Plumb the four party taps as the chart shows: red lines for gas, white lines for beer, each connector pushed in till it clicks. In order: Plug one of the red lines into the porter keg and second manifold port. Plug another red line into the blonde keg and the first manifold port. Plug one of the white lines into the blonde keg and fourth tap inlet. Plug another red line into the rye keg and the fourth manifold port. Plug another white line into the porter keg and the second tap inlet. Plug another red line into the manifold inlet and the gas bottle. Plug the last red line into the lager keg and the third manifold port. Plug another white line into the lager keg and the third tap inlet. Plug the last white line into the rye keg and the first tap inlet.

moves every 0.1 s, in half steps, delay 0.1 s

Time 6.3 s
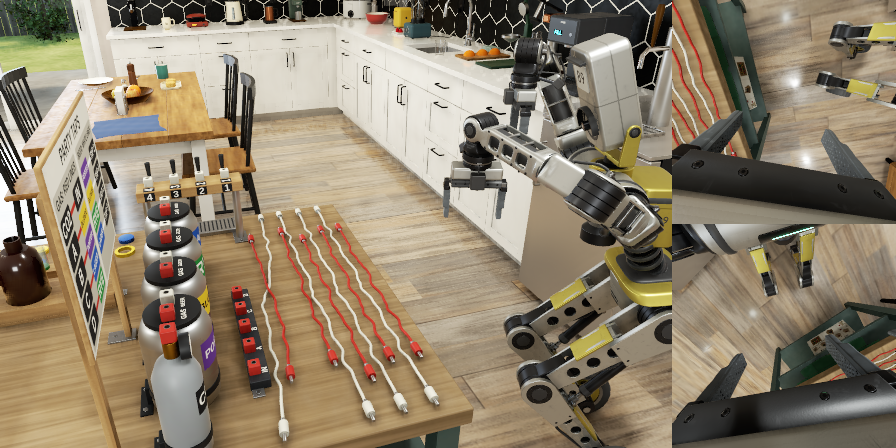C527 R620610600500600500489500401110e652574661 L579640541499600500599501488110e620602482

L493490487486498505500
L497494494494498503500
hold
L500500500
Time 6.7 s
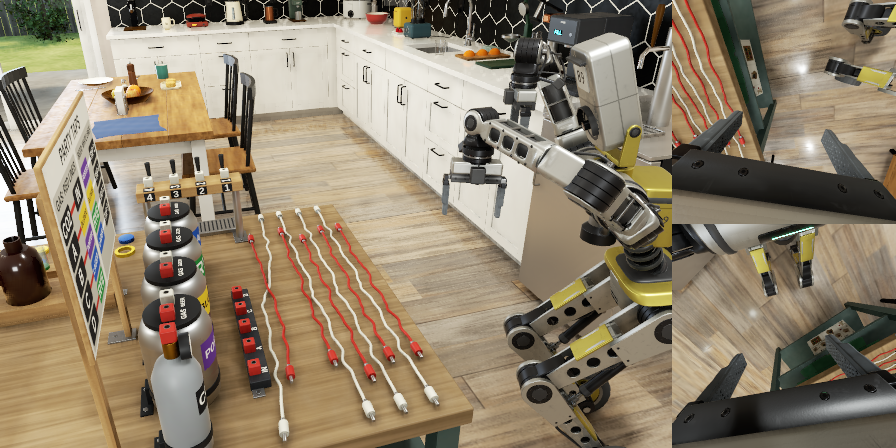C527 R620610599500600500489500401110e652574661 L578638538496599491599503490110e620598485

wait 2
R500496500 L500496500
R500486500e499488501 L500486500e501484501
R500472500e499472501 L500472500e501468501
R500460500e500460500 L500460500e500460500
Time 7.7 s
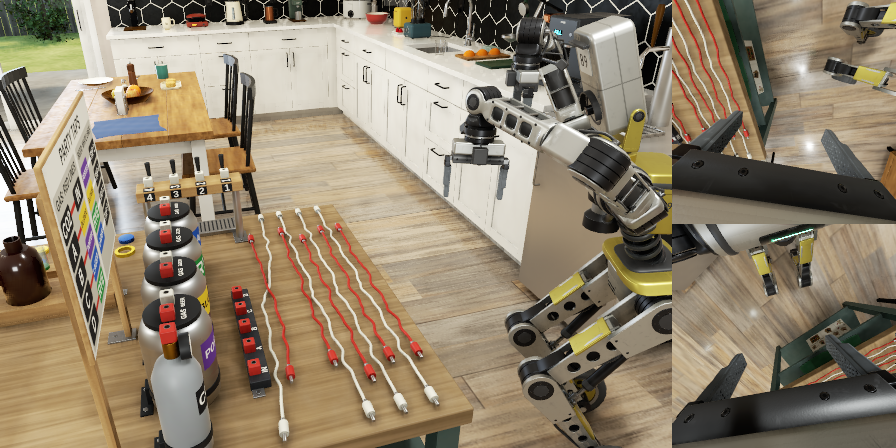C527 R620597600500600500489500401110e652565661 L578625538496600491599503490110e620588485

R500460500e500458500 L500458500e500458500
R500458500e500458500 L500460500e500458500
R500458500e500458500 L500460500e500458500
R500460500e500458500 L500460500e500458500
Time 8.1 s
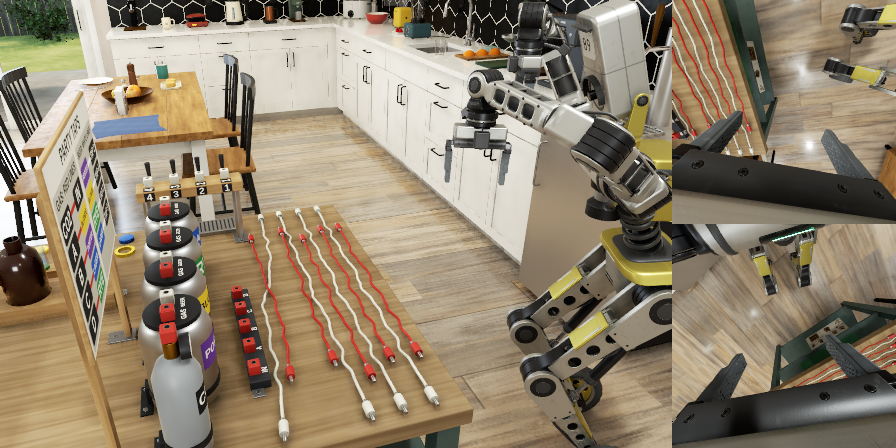C527 R620589600500600500489500401110e652556661 L578617538496600491599503490110e620579485

R500460500e500458500 L500458500e500458500
R500464500e499460501 L500464500e499460499
R500476500e498464504 L500476500e499466499
R500490500 Le499484499
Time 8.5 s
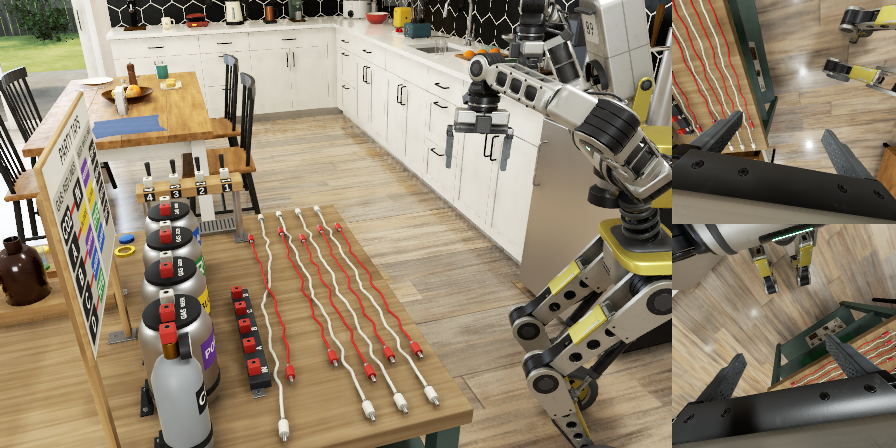C527 R620581599500600500489500401110e652547661 L578608538496600491599503490110e620570485

hold
hold
L500496500
hold
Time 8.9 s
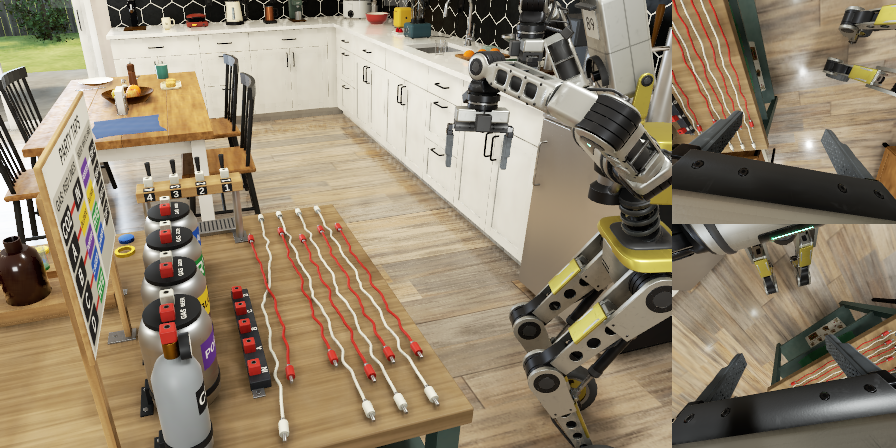C527 R620580600500600500489500401110e652544661 L578608538496600491599503490110e620568485

B501500501
B506500504
B516500509
B527500515
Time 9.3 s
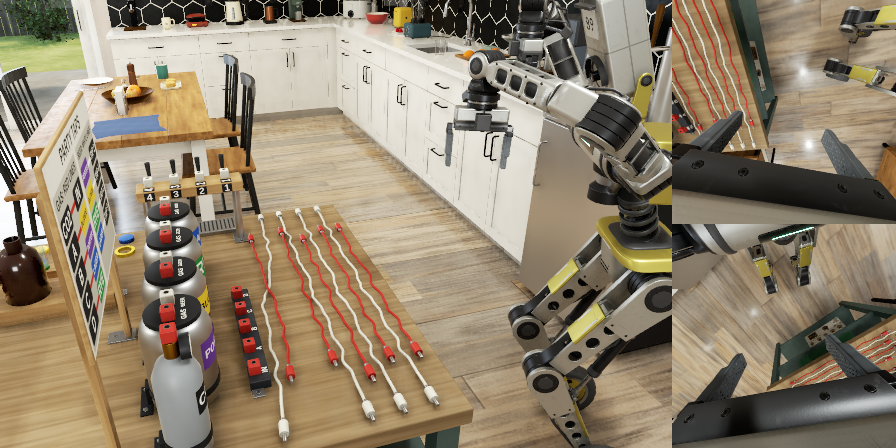C527 R618580599500600500490500401110e651544661 L577607538496599491599503490110e620568485

B537501521
B546501527
R499500499 B554502531
L499502499 B560502535
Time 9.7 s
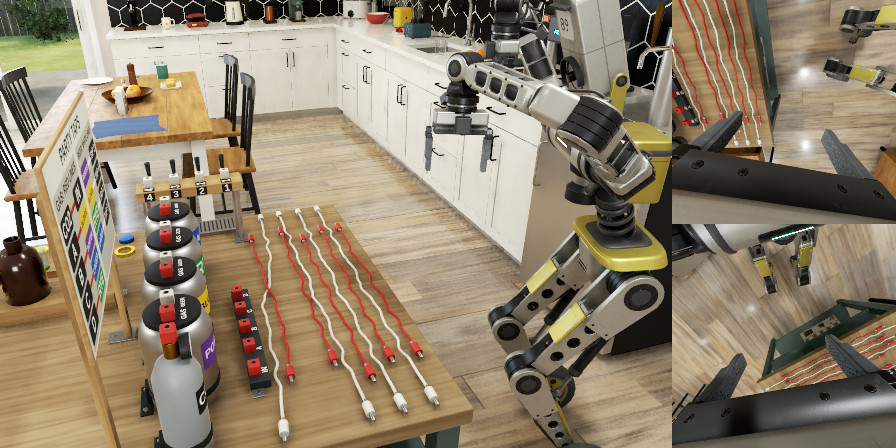C527 R600580596500600500497500400110e631544660 L563608531497599491600503497110e611568482

B564502537
B567502539
B568502539
B567502539
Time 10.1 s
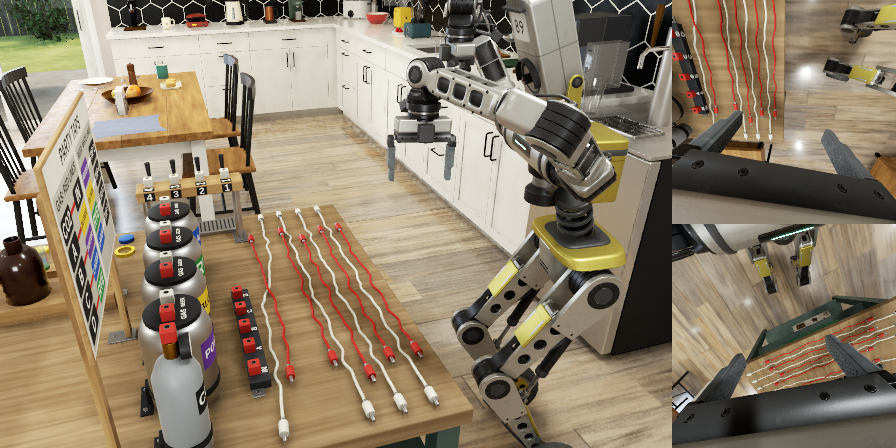C527 R570580587500600500508500400110e596544655 L541608519498600490600503508110e595568476

B564503537
B559502534
B553502531
B545501527
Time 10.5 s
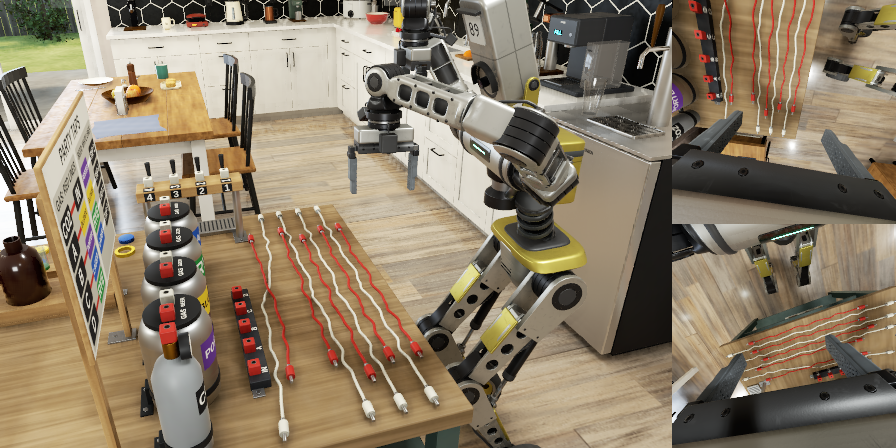C527 R543580576500600500519500402110e560544646 L521608505499600490598503519110e579568468

B537501522
B527500516
L501498501 B517500509
hold
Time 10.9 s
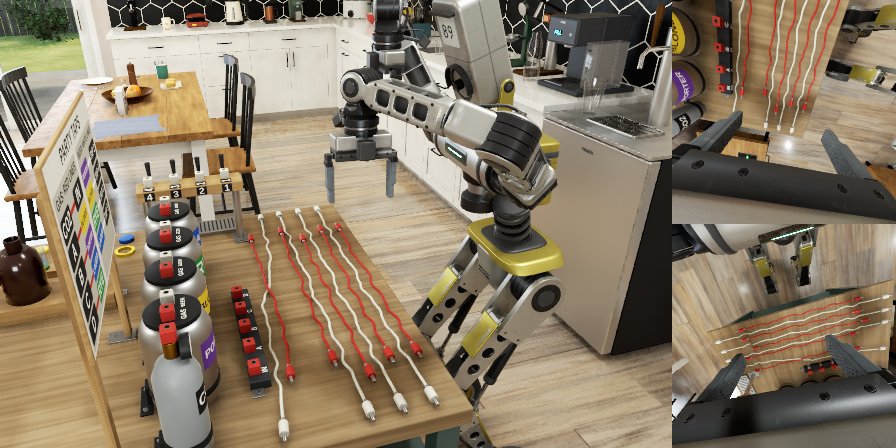C527 R529580569500600500525500403110e539544638 L511608497500600490597503525110e570568462

hold
hold
hold
hold
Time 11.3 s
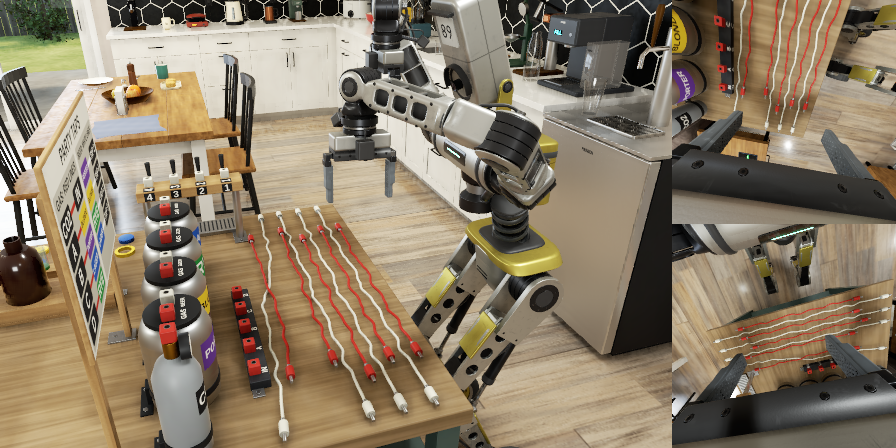C527 R529580569500600500525500403110e537544638 L511608497499600490597503525110e569568461

R489510505501504501460 L496506496499500499460
R477520511503510503460 L490514490497500500460
R457536519503516506460 L482526481496500498460
R443548524504522507460 L477534475494500497460
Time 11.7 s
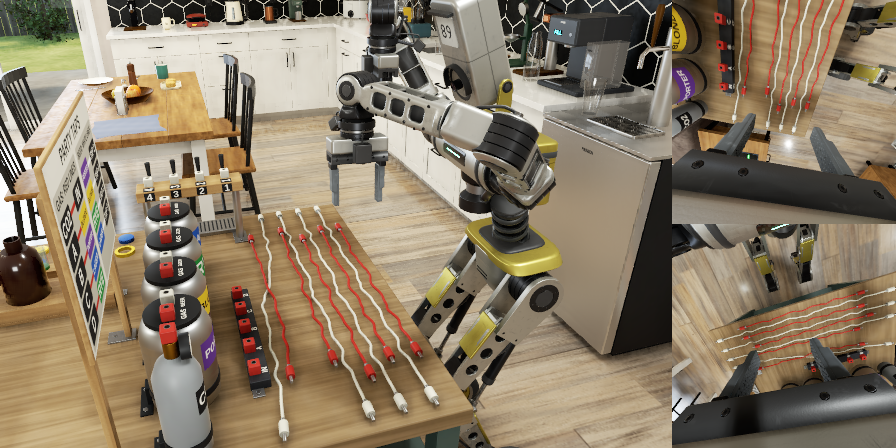C527 R525583570498600501520501402070e537545638 L510610495500599489597503525068e569568461

R433556531505526509466e488514522 L472542471493502498460
R427562534504530510500e488514520 L470544468492502500487
R424564536505530511500e484516518 L468546467492502497500
R421566536505530511500e481516512 L467546468492500497500
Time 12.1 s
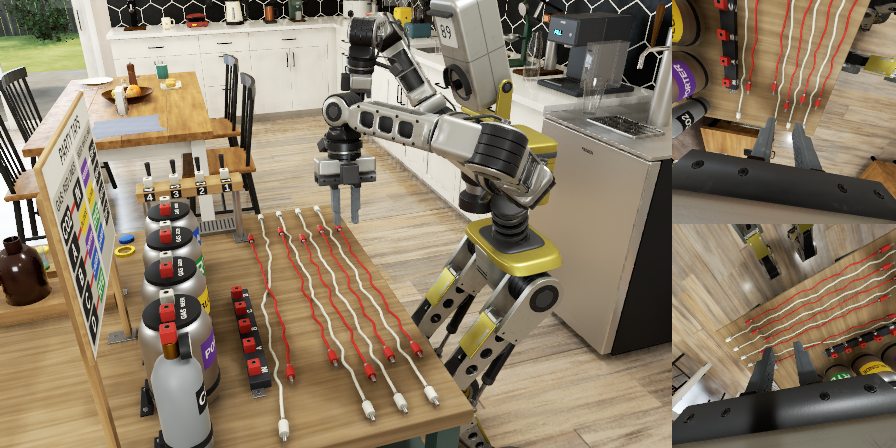C527 R510596577493600505500505400027e533548643 L504619489501599483597503524025e565572461

R423566535505530511500e480516508 L470548468490500498500
R424564536505530511500e470526509 L472548468490502498500
R424564536505530511500e463534508 L474550472492502497500
R424566536505530511500 L475554477492500497500
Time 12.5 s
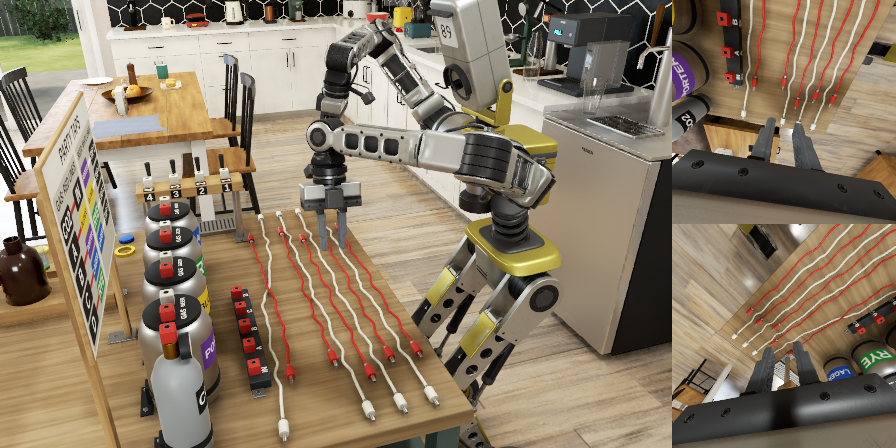C527 R494610585487598512477509403027e528552645 L497629482503597477597502523025e560575462

R424564536505530511500 L479558481490500498500
R426562535505530511500e460536499 L485558484492502500500
R426566535505530511500e456544498 L485560487493502498500
R428570532507530510500e455552496 L486562488492500497500
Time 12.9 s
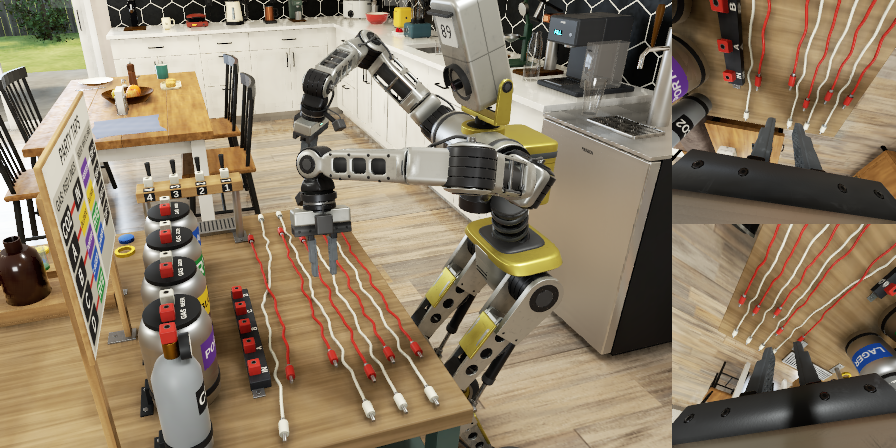C527 R478624593483597520455510411027e521560645 L493641478505595471597502522025e555580463

R434574529507530510500e459550489 L486562488490500498500
R437578527505530511500e459556489 L486560488490502498500
R441582525505530511500e461558488 L486560486492502497500
R444586523505530511500e461564485 L483560485492500497500
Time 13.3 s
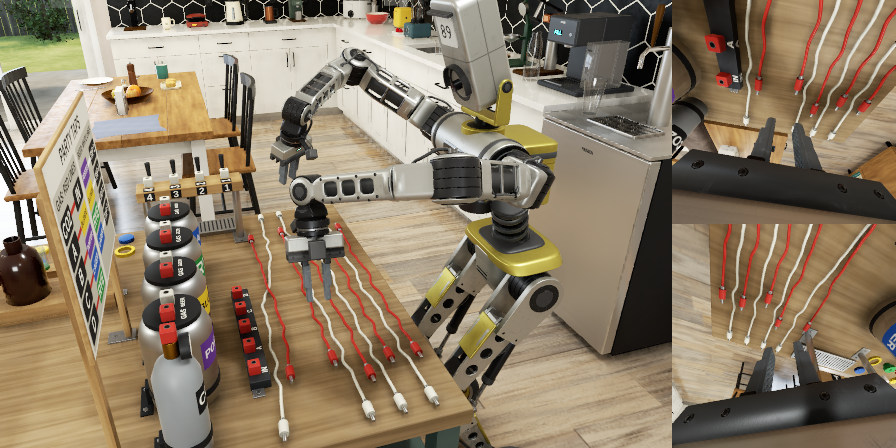C527 R463640599481594528435510425027e511571644 L490655475507593464598501522025e550585465

R444586520505530511500e465560478 L479556484492500497500
R444584520505530511500e468564472 L475552482493502498500
R440582518505530511500e470570468 L469548479493502498500
R437580515505530511500 L464544476490502498500
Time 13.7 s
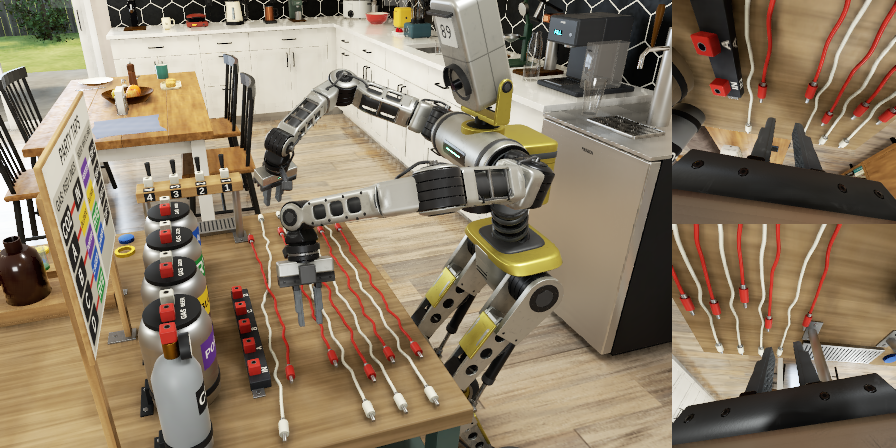C527 R451659604482591537419507442027e504584639 L485667472508591459598500521025e544592469

R436574514505528511500 L461540474490502498500
R436566511505526511500 L464540474493502498500
R445554506504522510500 L469534479494500500500
R459544503501516507500 L478530485494500500500
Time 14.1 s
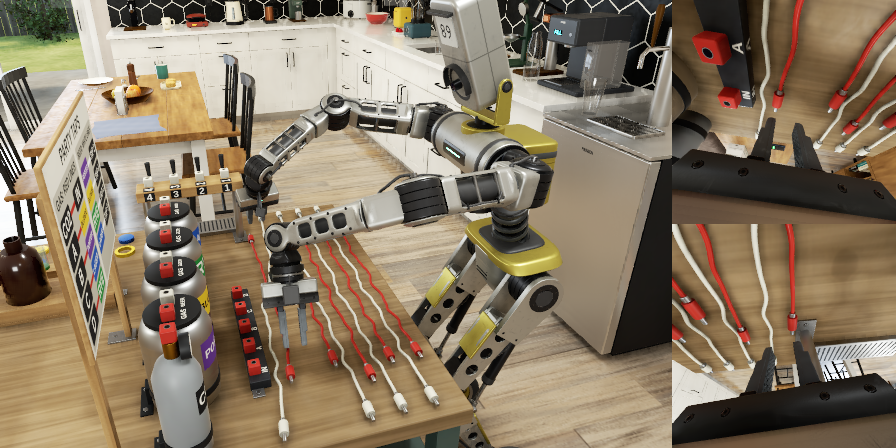C527 R438674607484588544408503461027e498599628 L477676466510588453598500520025e538600475

R476530501501508504500 L487522493
R489518500 L496516496e496522501
R496508498 L499508496e502514496
R499504499 L500504497e502508496
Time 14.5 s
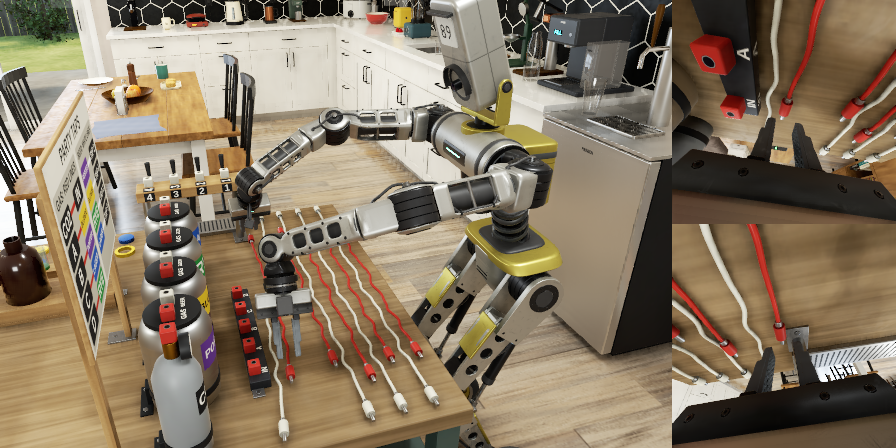C527 R433680608484587546406501466027e498607621 L475680465510587452598500520025e535605478

L500502500
hold
hold
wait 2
R501506501 L500504500
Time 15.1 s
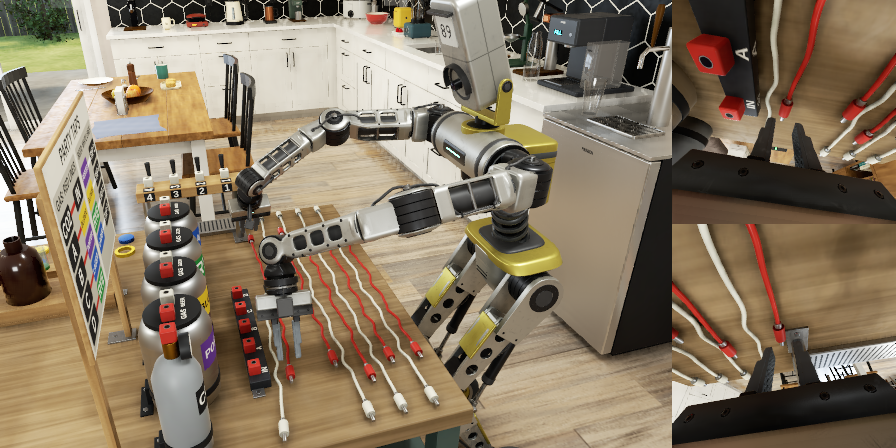C527 R433681607484587546406501466027e498608621 L475681464510587452598500520025e536606478

R501514501 L500512500501500499500
R501524504 L499522501503502500500
R501530504 L497528500504502502500
R503532503 L500530497
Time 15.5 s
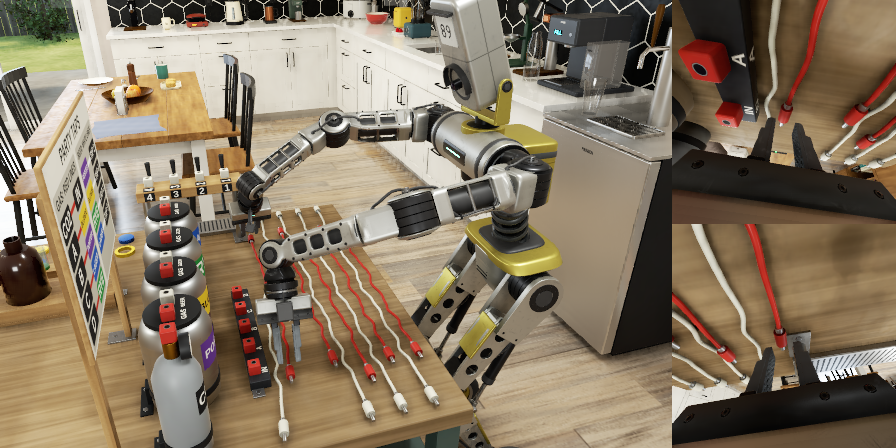C527 R433684608484587546406501466027e498609621 L475684465509588453598500519025e535608478

R500528500 L500530500503500500500
R500522500e501522499 L500522500
R500514500e501516501 L500516500
R501508501e500510503 L500508500
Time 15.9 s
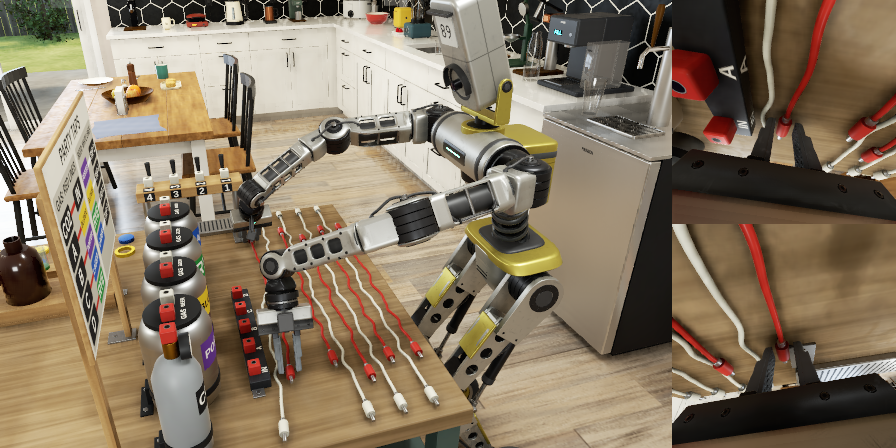C527 R434690608484587546406501465027e498614620 L475689464509588454598500520025e535612479

R500504500
L500500500
hold
R500500500500500500473 L500500500501500501475
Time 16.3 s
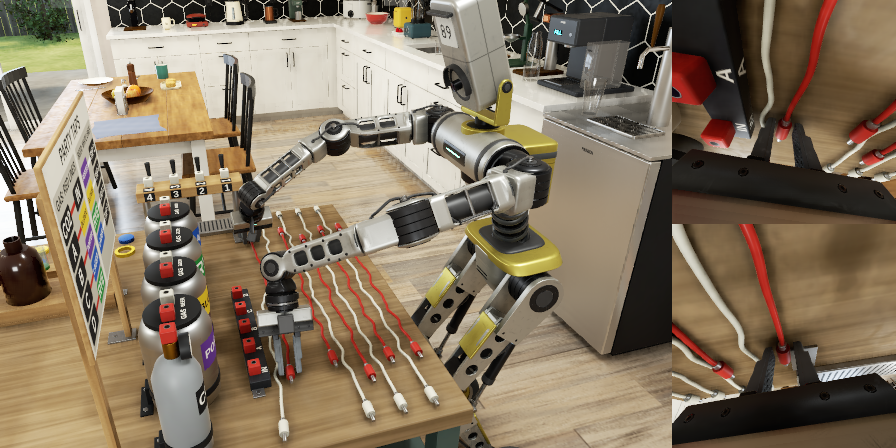C527 R434690608484587546406501466027e498615620 L475690464509588454598500519025e535612479

hold
R500500500
hold
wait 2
R506494500 L501490501
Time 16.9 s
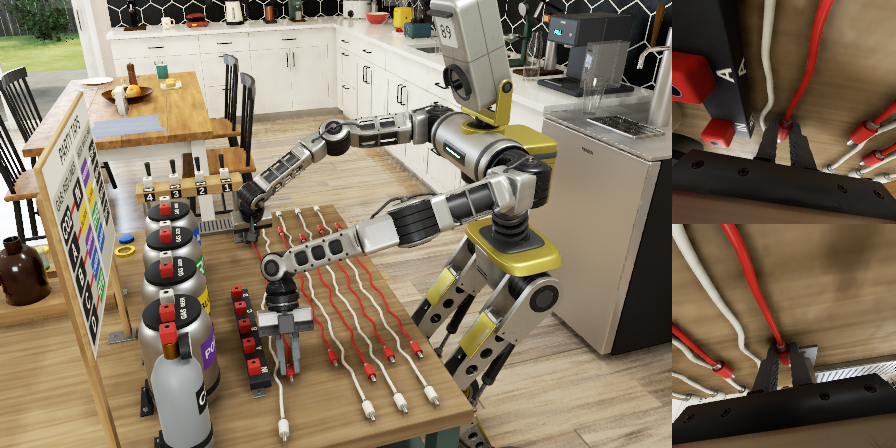C527 R434690608484587546406501466017e498615620 L475690464509589455598500519016e535612479

R516488502 L503478506
R525478503499502501500 L508462512501498501500
R535468505497502500500 L512452519504494504500
R542454504492504500500 L515440524507490513500
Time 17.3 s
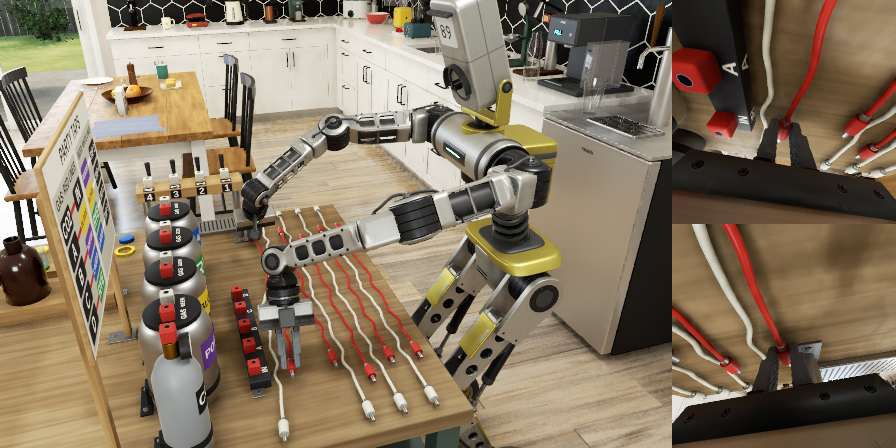C527 R437688609484587546406500466016e498611624 L476686465509589455598501520016e536609477

R545444501486506500500 L519436529509486519500
R544436494479510501500 L523434533512480522500
R541432483474512502500 L523434536515478524500
R538432467472512502500 L523434536516478526500
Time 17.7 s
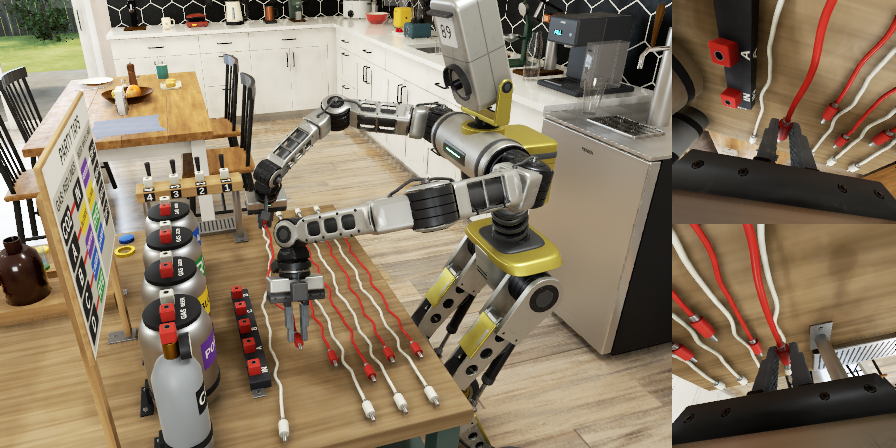C527 R446677609484591538405496470016e500600638 L480673471501592461595511530016e543599469

R535434453470512504500 L522434534516476526500e546458467
R535436441470514504500 L522434534516476526500
R533436436469514502500 L520434536515478527500
R533436433469512502500 L519436532515478527500
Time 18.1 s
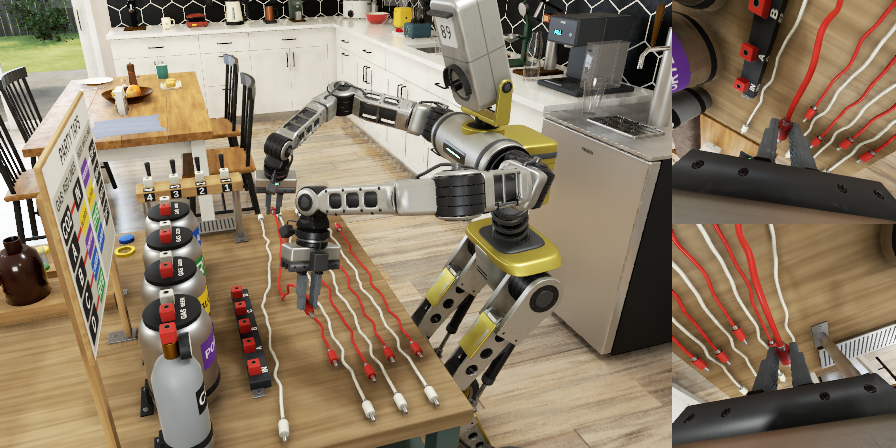C527 R454662599484597519403488481016e503593646 L484658479488595471584525548016e553590461

R531438431469512502500 L512434524516476526500
R527446430470514504500e506478500 L498434513516476526500
R520454426470514504500 L484438501515478527500
R511468415469512505500 L471440487515478527500
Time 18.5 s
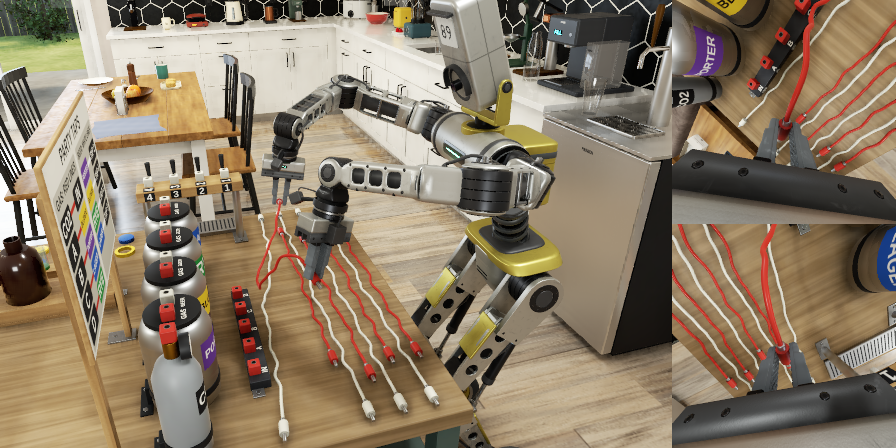C527 R460649585483598498402482494016e505589648 L487644484473594479568534565016e562586456

R502482410467512503500 L461438476515478527500
R494492404469512502500 L457438469515476527500
R490498402470512504500 L453440468515478527500
R488500401469514505500 L451440466513478529500
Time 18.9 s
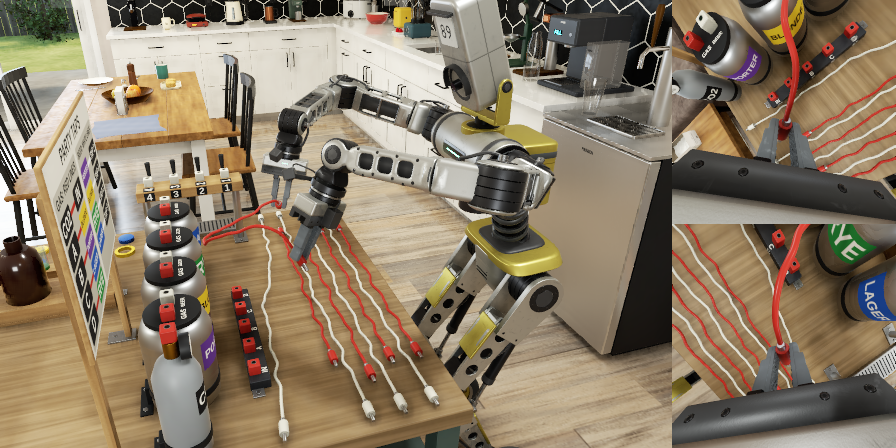C527 R461644566479595478402480508016e503589643 L479631480458589483549538579016e566584454

R487500402469514505500e488512456 L451442466513478529500e506490500
R485500401469512505500e490510452 L450450462513476529500
R485500401469512505500 L447462459515476527500
R485500401469512505500 L442476456515478527500
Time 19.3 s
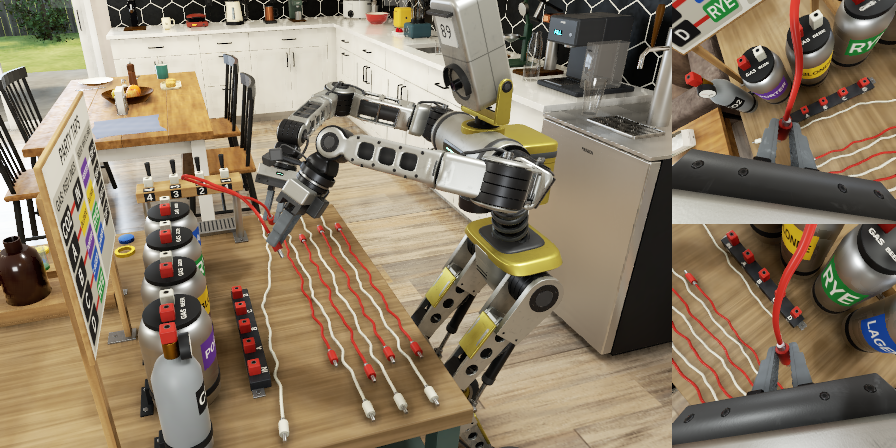C527 R458644544473588460404481522016e500592633 L469618472443580484526537589016e566583454

R487498402469512505500 L436484453513478529500
R487498402469514505500 L435490452513478529500
R484500405469514505500 L436496450515478527500
R482510412470514506500 L436500450516476529500
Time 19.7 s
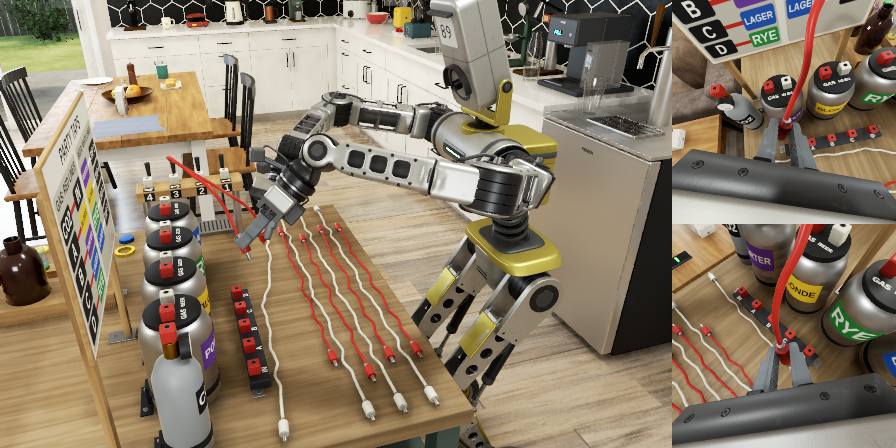C527 R455644523466576444408485535016e499596621 L455614463431570482504529596016e563586455

R481522422470514506500 L433504453515476530500
R478540433469512505500 L432508457513478529500
R474556447469512505500 L432514463513478529500
R474566458470512506500 L433520470512478527500
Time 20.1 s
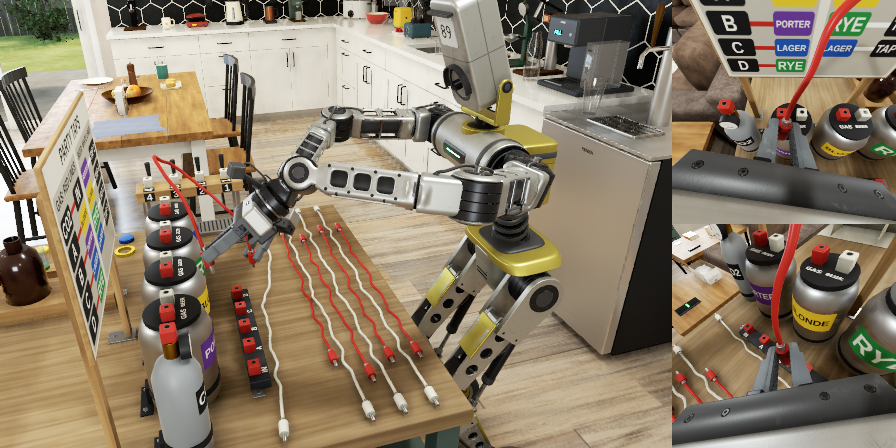C527 R451648505458561432412491547016e499604610 L441615452421557476483516597016e556591458

R475566465474512505500 L437522474512480524500e452522537
R479560473479510504500 L450522479509484519500
R484548480484506504500 L462520484505488514500
R490534487491504503500 L476518492503494509500
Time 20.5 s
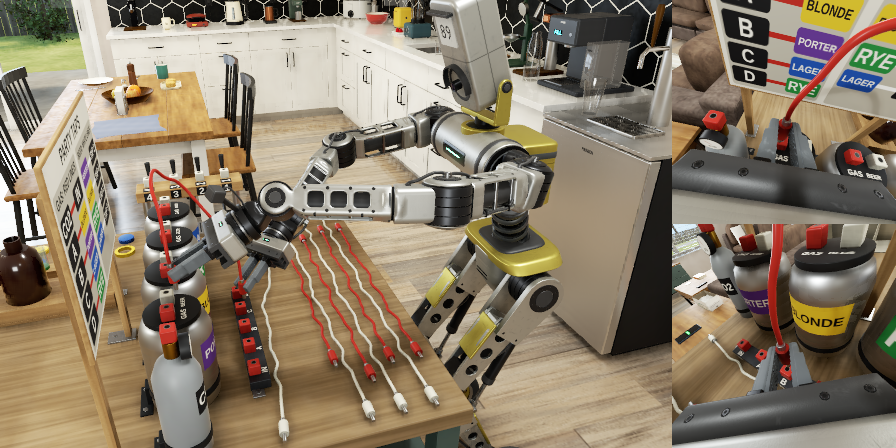C527 R447662497451546426416499555016e502621603 L428619446416545469467503594016e546596465

R496520493 L486514497501498504500
R497510497
R499504499 L497504500
hold
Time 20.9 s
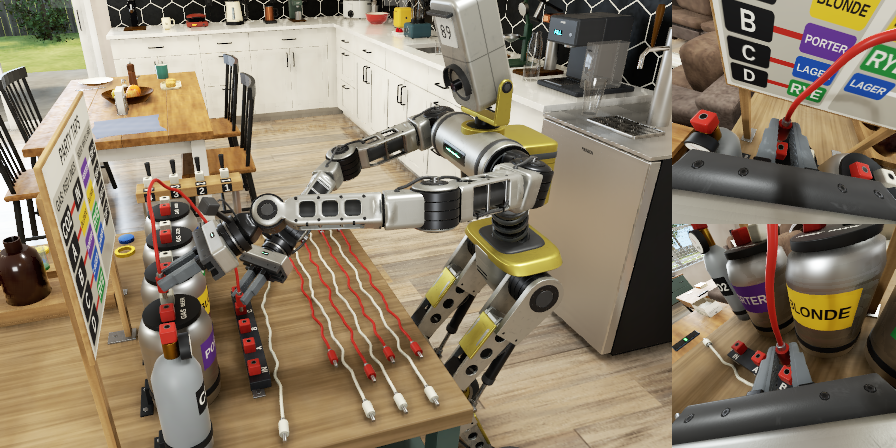C527 R445667495449542425417501556016e504627600 L425622445415542467464500593016e543599468

hold
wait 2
L501500501
hold
R500500500
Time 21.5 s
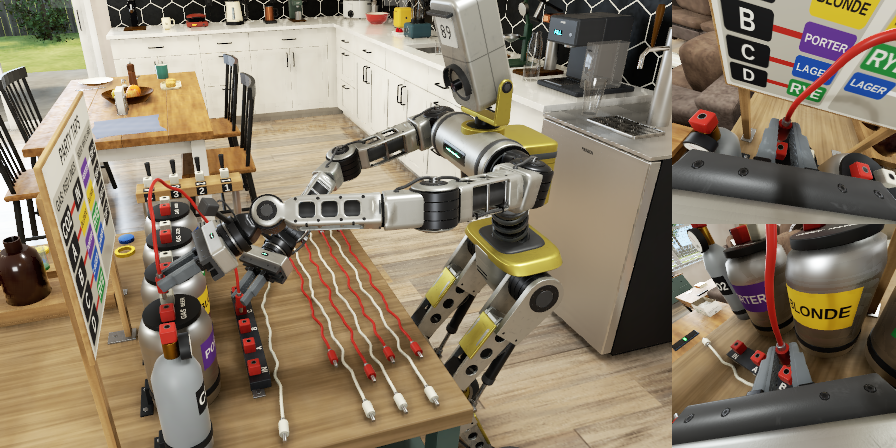C527 R445667495449542425417500556016e504627600 L424623445415542468464500593016e543599468

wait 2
R501504499 L500502503
R503508497 L500508503
R504512496499500501500 L498514504501500501500
R506516494 L498516504
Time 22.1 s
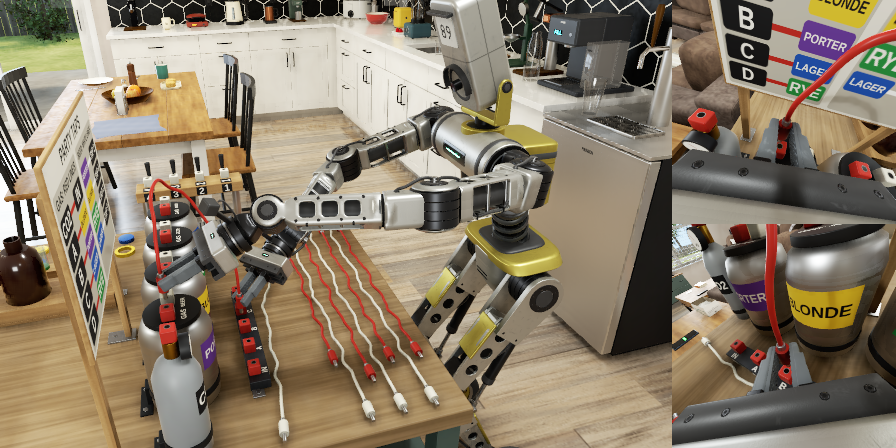C527 R445668495449542425417500556016e504627599 L425623446415542467464500593016e543599468

R506518494 L498518504
R504520496 L498520504
R501522499 L498522504
R500520500 L499520501
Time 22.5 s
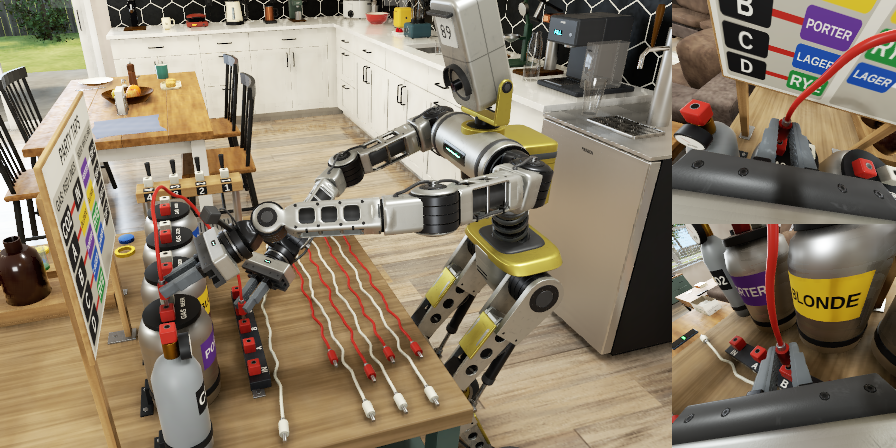C527 R446672494449541425417500556016e506631598 L424627446415542468464499593016e543601468

R500522500 L500522500
R500526500503500500500 L501528501
R499532501 L500534500503498494500
R499532501504500496500 L500536500
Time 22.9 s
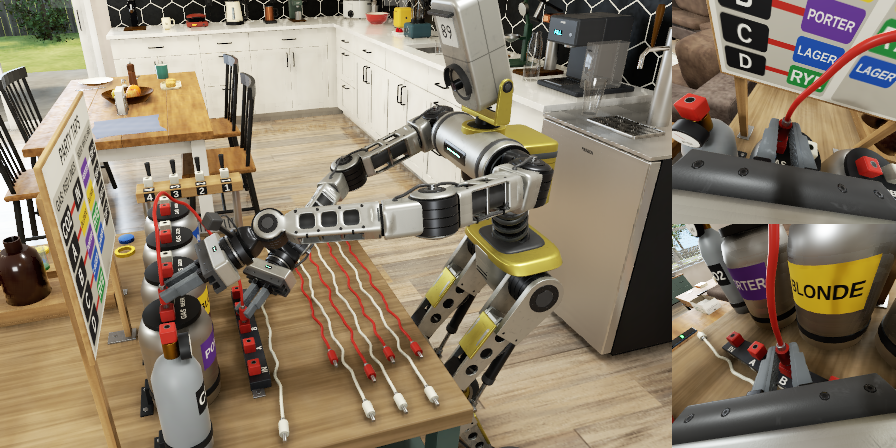C527 R447675494449541424417500556016e507633597 L424630447414540468464500593016e543603468

R499538501 L500540500502500493500
R499540501507502496500 L500542500503500492500
R499534501 L500544500
R499536501
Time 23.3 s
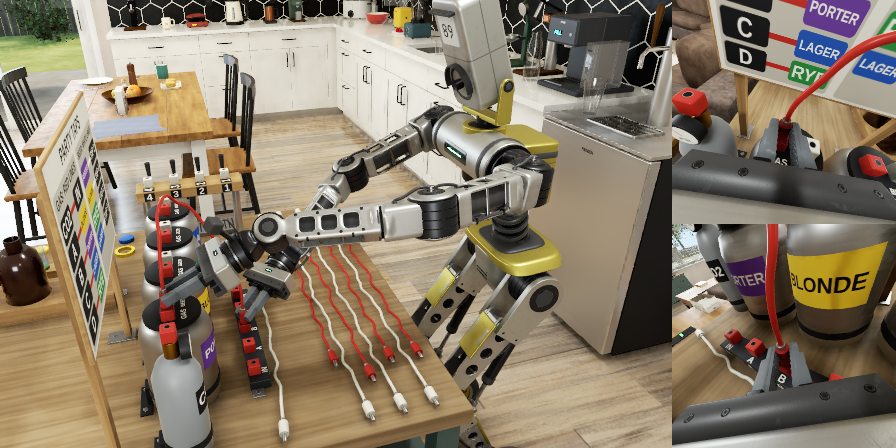C527 R447676494449541424417500556016e508634595 L424632447415540467464500593016e542604469

L500536500503500492500
hold
hold
R500526500504500499500 L500526500503500494500
R500516500501500499500 L500514500502500496500
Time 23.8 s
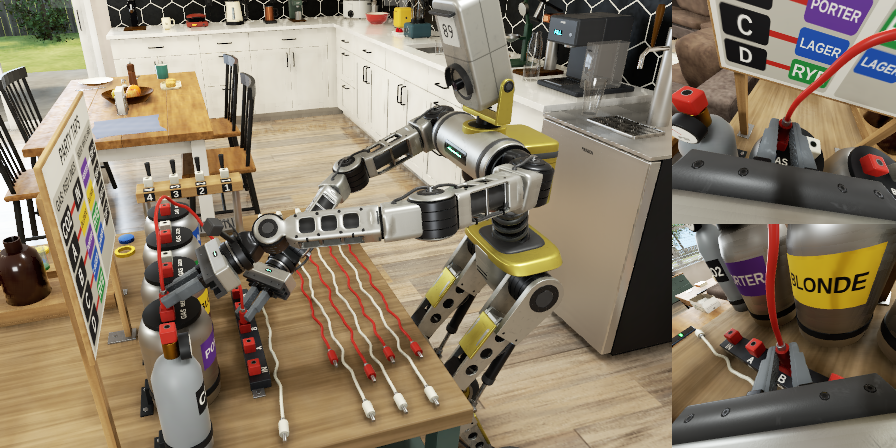C527 R447676494449541424417500556016e508634595 L424632447414540467464500593016e542604469

R500508500501500499500e497496503 L500506500501500499500
R500502500500500500514 L500500500501500499514
R500500500
L500496500500500500500
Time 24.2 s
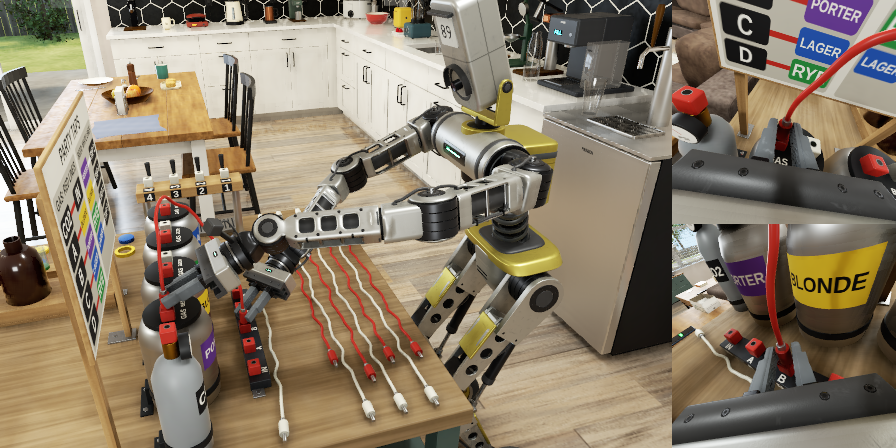C527 R447677494449541424417500556031e508634596 L424632447415540467464499593030e543604468

hold
hold
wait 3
L501502499
hold
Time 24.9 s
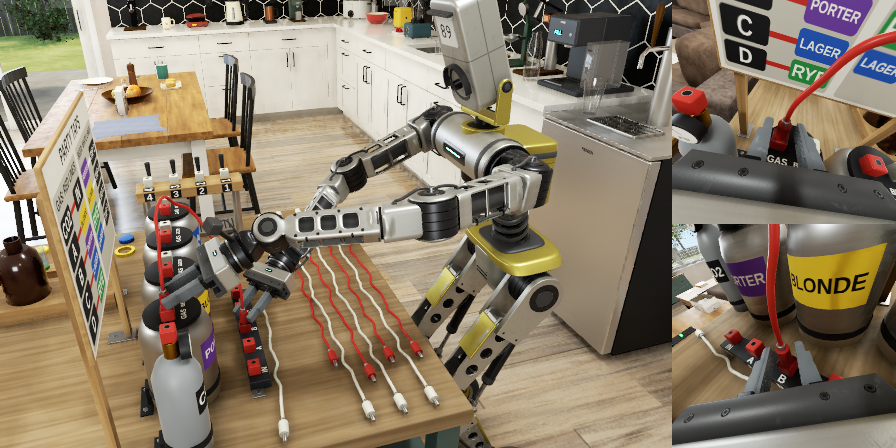C527 R447676494449540424417500556030e508634596 L424631447415540467464499593030e543603468

hold
R501502501
hold
hold
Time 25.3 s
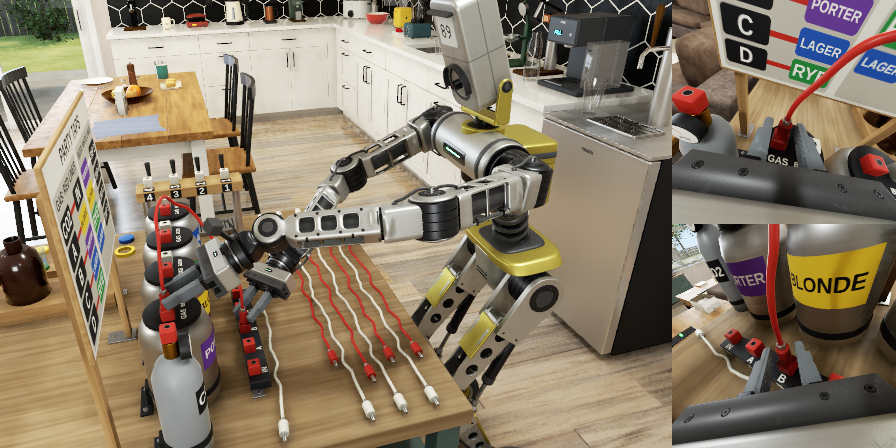C527 R447677494449541424417500556030e508634597 L424632447415540467464499593030e543604468

R504496504 L508496503
R508492512 L518492508
R516486523 L531484512
R522482532503500500495 L541478517499502499495
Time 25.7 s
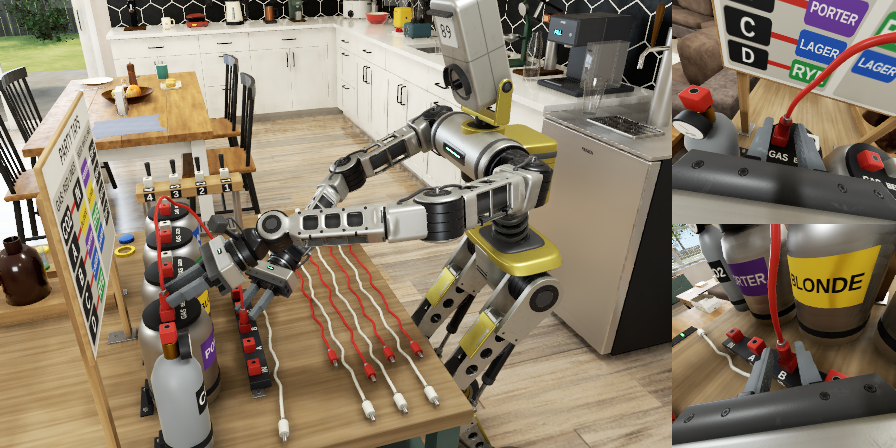C527 R448675496449541424417500556030e507635599 L427631448415540467464499593030e545603466

R527478537504498499500 L549470520496504493500
R533474538507496499500 L555468523493510487500e545462469
R539474541514494498500 L556468524492516480500
R543474539521492496500e475438543 L559470521491518476500
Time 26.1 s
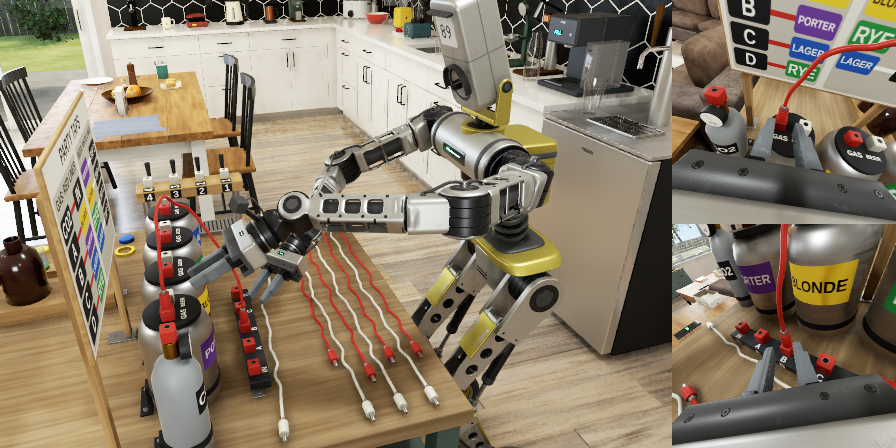C527 R454670504451544425416498554025e503635611 L438624452416544470469505595025e554597458

R541476543527488496500 L560474523488520473500
R537482550531488495500 L564480524487522471500
R528490559531488495500 L567488524487524469500
R521496563530486494500 L569494523487524469500
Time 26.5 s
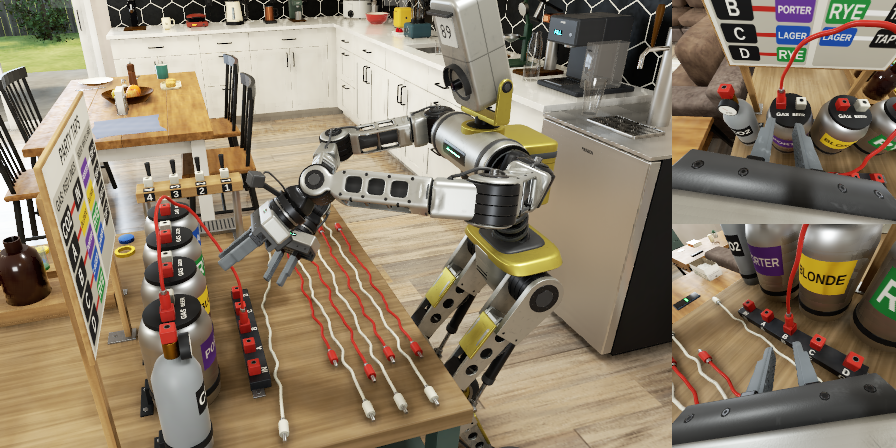C527 R463665514457560432412490547025e499621620 L451619457422558477485518597025e563590453

R514502570530486494500 L572498523485524470500
R509504574531488495500 L572500523487524471500
R508504575533488494500e502452531 L572500523488524470500e533484491
R509502574533488494500e504456530 L572502523487524469500e528482495
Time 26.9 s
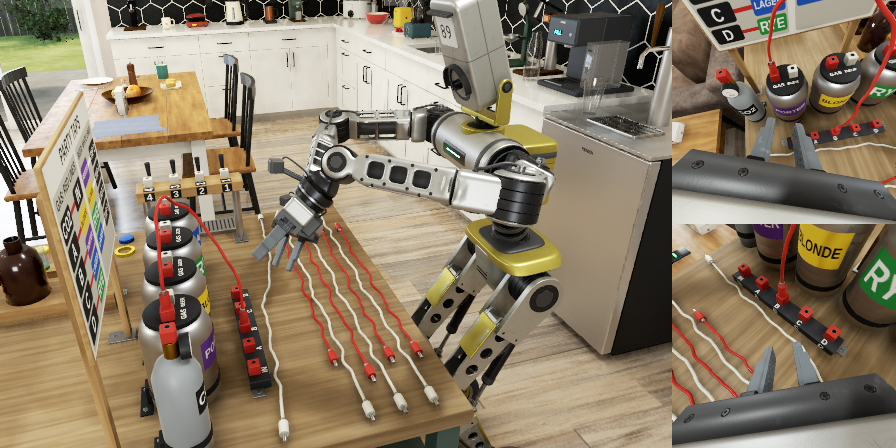C527 R466666529466575443408484535025e498610628 L466618461432571483507529595025e571587450

R508502575531488495500e505468531 L569508520487522469500
R508504575530488494500e506474533 L566516517487522469500
R507502574530486494500e506474527 L556530513487524469500
R507502577531486495500 L549546508488524470500
